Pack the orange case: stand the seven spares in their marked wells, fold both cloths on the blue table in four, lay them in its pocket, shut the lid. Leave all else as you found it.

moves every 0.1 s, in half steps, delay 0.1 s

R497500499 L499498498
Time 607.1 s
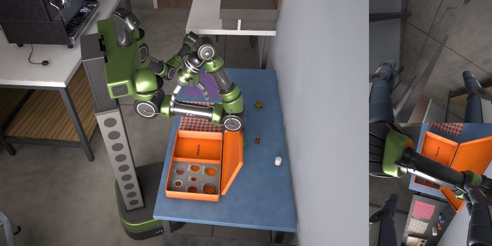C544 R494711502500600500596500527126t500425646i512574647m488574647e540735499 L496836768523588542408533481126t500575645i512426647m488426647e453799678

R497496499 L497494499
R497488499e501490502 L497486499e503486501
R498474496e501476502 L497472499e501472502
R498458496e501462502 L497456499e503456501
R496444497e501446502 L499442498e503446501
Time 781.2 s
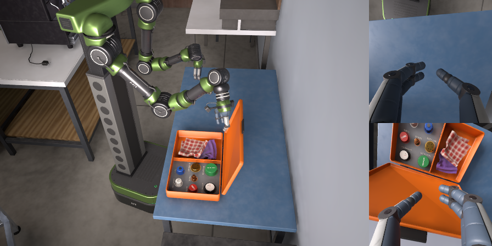C544 R533756510500600500470500595034t500474646i512525647m488525647e460756546 L508801664500600500529500596022t500520645i512481647m488481647e425778669

R599396460500466498500
R589426464500468498500
R567466475500476498500
R544496483500484498500
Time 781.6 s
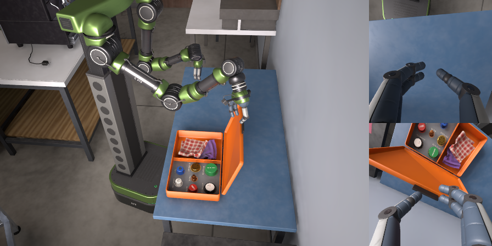C544 R548740504499600500453499588034t500474646i512525647m488525647e474739540 L508801664500600500529500596022t500520645i512481647m488481647e425778669

R522510494
hold
R500504500
hold
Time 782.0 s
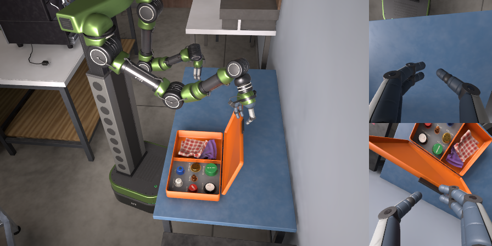C544 R553741502500600500449500586034t500474646i512525647m488525647e476735538 L507801664500600500529500596022t500520645i512481647m488481647e425778669

hold
hold
R492512500t500492500i500508500m500507500
R488526500t500487500i500513500m500513500
R482540500
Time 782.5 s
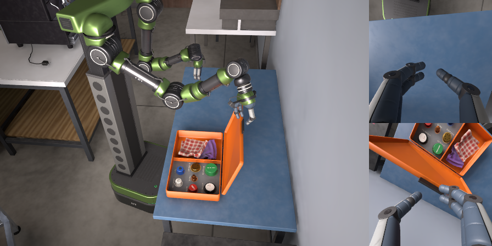C544 R553741502500600500449500586036t500473646i512526647m488526647e476735539 L508801664500600500529500596022t500520645i512481647m488481647e425778669

R480546502
R476550503
R468548503
R442534505
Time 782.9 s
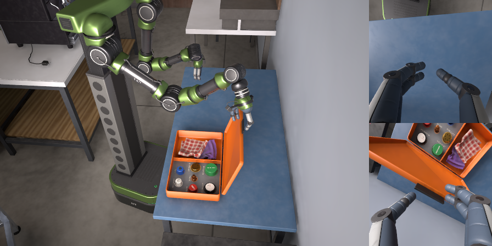C544 R550749503500600500449500586059t500462646i512537647m488537647e471743540 L508801664500600500529500596022t500520645i512481647m488481647e425778669

R414518510
R388504514498500500500
R370498517496502500500
R362502517492506496500
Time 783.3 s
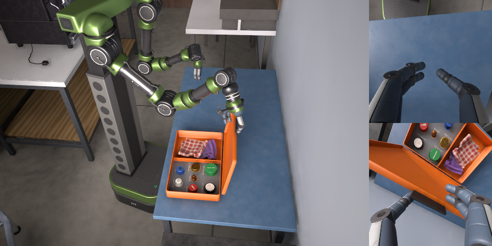C544 R539752504501600500449501586060t500461646i512537647m488538647e465750541 L508801664500600500529500596022t500520645i512481647m488481647e425778669

R360510517486512492500
R360516517480516490500t500500499
R362526519478518490500
R364536521476518491500
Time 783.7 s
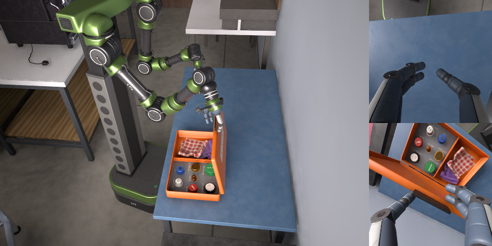C544 R515754506505599491454510588060t500461645i512537647m488538647e447766547 L508801664500600500529500596022t500520645i512481647m488481647e425778669

R368546521476520491500
R374556521474520491500t500500501
R380564519474520491500
R386574518474518493500
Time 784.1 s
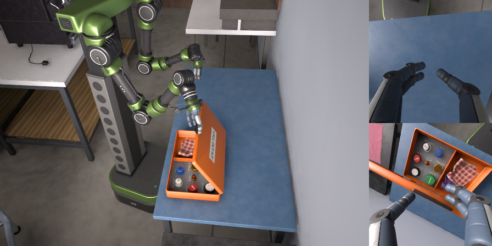C544 R495762509509597477465525590060t500461645i512537647m488538647e424776556 L507801664500600500529500596022t500520645i512481647m488481647e425778669

R392584518474518493500
R398592518472518493500
R406600518472518493500
R416606518472518493500m500500499
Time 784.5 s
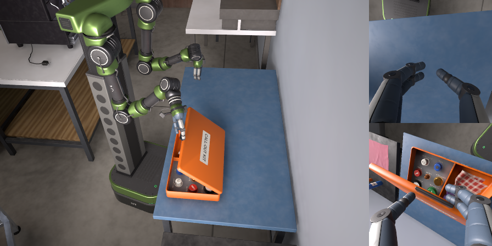C544 R478775512511592462475540588060t500461646i512537647m488538647e395780563 L507801664500600500529500596022t500520645i512481647m488481647e425778669

R428610516474518495500
R440606513476516495500
R452600511478514496500
R464590511484512496500m500499500
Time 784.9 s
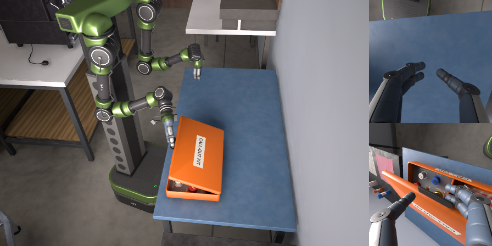C544 R467792514509585448485553584060t500461646i512537647m488539646e375777564 L507801664500600500529500596022t500520645i512481647m488481647e426778669

R476580509488508498500
R484566504
R490556502496504500500
R492548502
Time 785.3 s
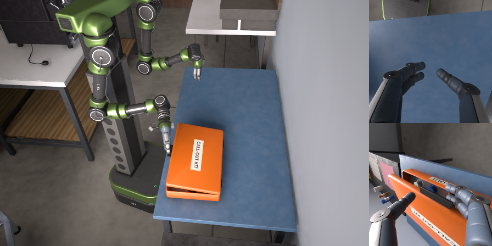C544 R464804515508581442489558580060t500461646i512537647m488539646e371775563 L507801664500600500529500596022t500520645i512481647m488481647e425778669

R494542502m500498500
R496536502
R498534500
R498532500m500500501
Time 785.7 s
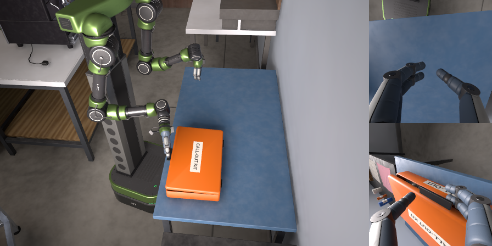C544 R463811515507581441490559580060t500461646i512537647m488538646e371775563 L507801664500600500529500596022t500520645i512481647m488481647e425778669

R498530500m500501500
R498528500
R498528500
R498526500
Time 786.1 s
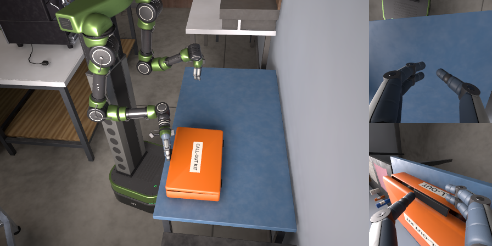C544 R463817515507581441490559580060t500461646i512537647m488538647e371775563 L507801664500600500529500596022t500520645i512481647m488481647e425778669

R498526502
R498522500
Rt500503500
Rt500504500
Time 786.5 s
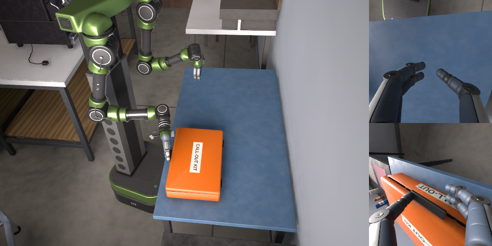C544 R462819515507580441490560580063t500458646i512537647m488538646e371775563 L507801665500600500529500596022t500520645i512481647m488481647e425778669

Rt500505500
R500506498t500505500
Rt500506500
R500502500t500501500i500506500m500505500
R496490500t500490500i500514500m500513500
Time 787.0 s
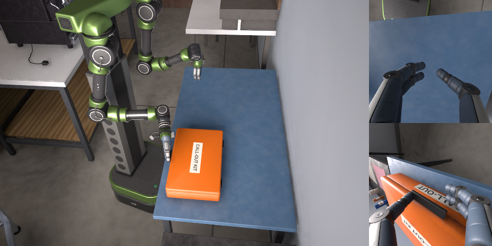C544 R463820515507580441490560580062t500459645i512538647m488538646e371775563 L507801664500600500529500596022t500520645i512481647m488481647e425778669

R490478500t500486500i500515500m500514500
R468476503t500485500
R448476505502500500500t500493500
R440460507508500500500t500499500
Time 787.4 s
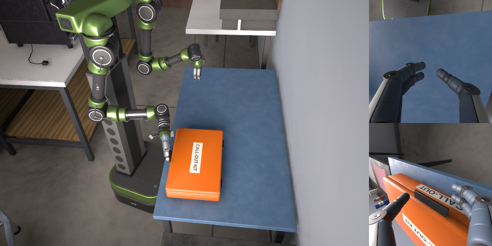C544 R460817515507581441490559580090t500445646i512552647m488552647e367774562 L508801664500600500529500596022t500520645i512481647m488481647e426778669

R444436505514500502500
R458410503522500504500
R472396503526500503500
R484404500524500503500
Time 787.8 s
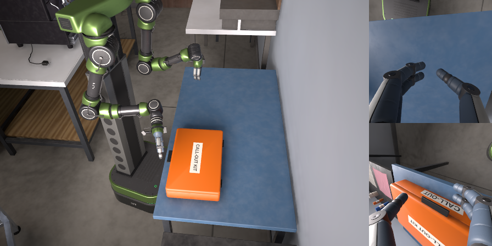C544 R452809516506584447490554584090t500445646i512553647m488552646e361771564 L507801664500600500529500596022t500520645i512481647m488481647e426778669

R490422500518498502500
R494450500
hold
R498490500502500500500
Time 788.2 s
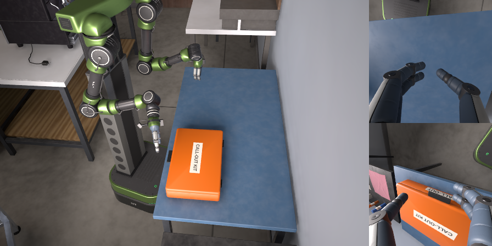C544 R450796516506590457489544589090t500445646i512553647m488553646e361772568 L507801664500600500529500596022t500520645i512481647m488481647e425778669

hold
hold
hold
hold
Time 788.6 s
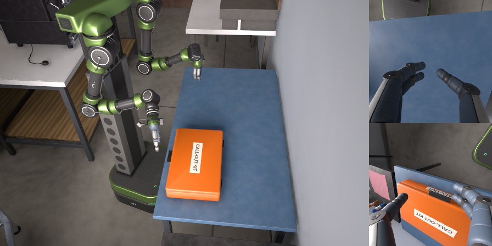C544 R450795516506590458489543590090t500445646i512553647m488553646e362772568 L507801664500600500529500596022t500520645i512481647m488481647e425778669

hold
hold
hold
hold
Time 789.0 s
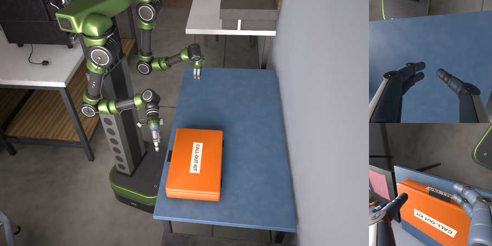C544 R450795516506590458489543590090t500445646i512553647m488553646e362772568 L507801664500600500529500596022t500520645i512481647m488481647e425778669

hold
hold
hold
hold
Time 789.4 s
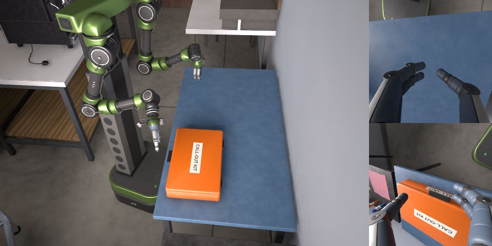C544 R450795516506590458489543590090t500445646i512553647m488553646e362772568 L507801664500600500529500596022t500520645i512481647m488481647e425778669

done
